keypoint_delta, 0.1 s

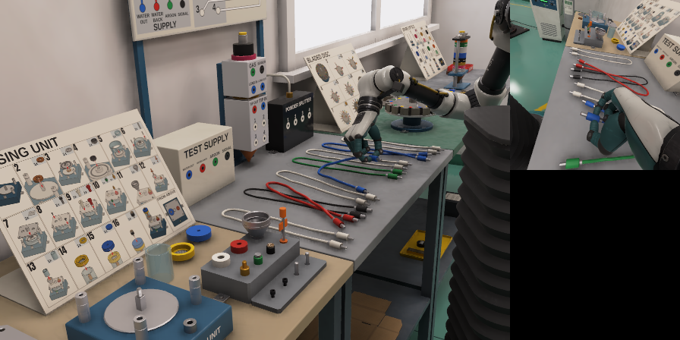R 293 483 1361, 27 92 -27, -82 7 -57, 1, tips 17 35 106, 20 58 108, 6 43 65, -10 40 58, -21 40 52. Base. Camera 548, -1 34 94, 100 4 0

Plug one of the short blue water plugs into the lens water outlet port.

R482479525491502500495504511t502512494i501487492m500501499r499501499l500501499 B500500500
